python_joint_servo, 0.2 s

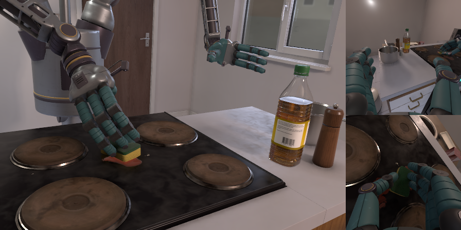R joints 32 68 41 101 36 -31 -40, 891 -66 42, 67 27 -69, 66 -63 40, 30, tips 0 -32 232, 37 26 235, 0 26 235, -37 30 235. L joints 68 43 5 109 89 74 -79, 623 567 201, 93 -36 -7, -36 -93 3, 202, tips 0 120 232, 37 -117 234, 0 -117 234, -37 -117 234. Torso joints 237. Camera 1601 -364 371, -80 51 -31, 52 85 6
right.servo_j([0.565, 1.181, 0.707, 1.769, 0.630, -0.538, -0.698])
right.gripper.move(0.030)
right.move_thumb(0.000, -0.032, 0.232)
right.move_index(0.037, 0.026, 0.235)
right.move_middle(0.000, 0.026, 0.235)
right.move_ring(-0.037, 0.030, 0.235)
left.servo_j([1.180, 0.750, 0.084, 1.897, 1.560, 1.294, -1.371])
left.gripper.move(0.202)
left.move_thumb(0.000, 0.120, 0.232)
left.move_index(0.037, -0.117, 0.234)
left.move_middle(0.000, -0.117, 0.234)
left.move_ring(-0.037, -0.117, 0.234)
torso.move(0.237)

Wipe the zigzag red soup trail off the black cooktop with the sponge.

right.servo_j([0.504, 1.218, 0.689, 1.672, 0.648, -0.521, -0.704])
right.gripper.move(0.028)
right.move_thumb(0.000, -0.031, 0.232)
right.move_index(0.037, 0.025, 0.234)
right.move_middle(0.000, 0.025, 0.234)
right.move_ring(-0.037, 0.027, 0.234)
left.servo_j([1.180, 0.751, 0.084, 1.894, 1.559, 1.295, -1.369])
